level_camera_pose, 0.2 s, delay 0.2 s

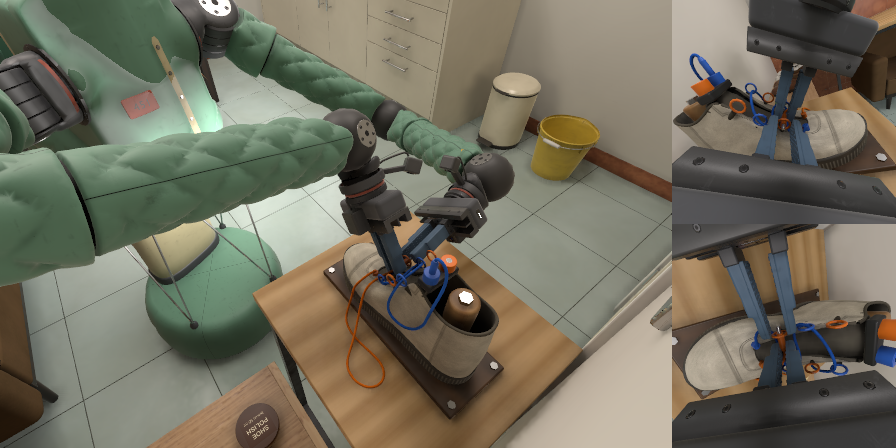R 76 473 349, 35 81 -46, 48 -58 -66, 8. L 107 473 371, -72 17 -67, -48 58 66, 18. Camera 582, -3 73 68, 100 4 0
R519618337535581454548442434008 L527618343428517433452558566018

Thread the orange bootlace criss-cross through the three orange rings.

R521618339536581454548442435000
